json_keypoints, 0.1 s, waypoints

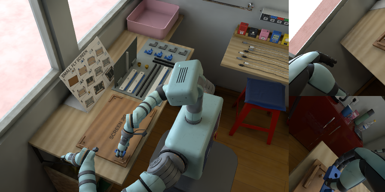R 337 68 76, 10 -1 -99, 11 99 0, 27, tips 13 19 104, 18 58 105, 3 59 105. L 516 251 131, 10 -1 -99, -99 0 -10, 81, tips 13 10 103, 18 -89 104, 3 -90 105. Base. Camera -85 700 1384, 28 -60 -75, -91 -42 0
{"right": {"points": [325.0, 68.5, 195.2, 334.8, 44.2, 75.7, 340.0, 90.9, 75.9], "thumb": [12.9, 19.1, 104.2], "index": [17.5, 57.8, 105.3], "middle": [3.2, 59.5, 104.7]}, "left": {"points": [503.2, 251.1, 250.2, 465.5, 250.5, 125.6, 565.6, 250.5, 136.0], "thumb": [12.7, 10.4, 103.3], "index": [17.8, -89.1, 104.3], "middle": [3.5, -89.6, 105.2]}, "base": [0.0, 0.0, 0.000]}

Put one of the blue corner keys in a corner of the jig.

{"right": {"points": [325.2, 70.8, 195.0, 335.8, 53.5, 75.6, 339.3, 86.6, 75.7], "thumb": [14.5, 38.7, 98.3], "index": [16.8, 43.7, 101.3], "middle": [3.5, 54.3, 102.9]}, "left": {"points": [503.4, 254.0, 249.2, 465.7, 253.1, 124.7, 565.8, 253.2, 135.0]}, "base": [-0.2, 0.6, 0.000]}
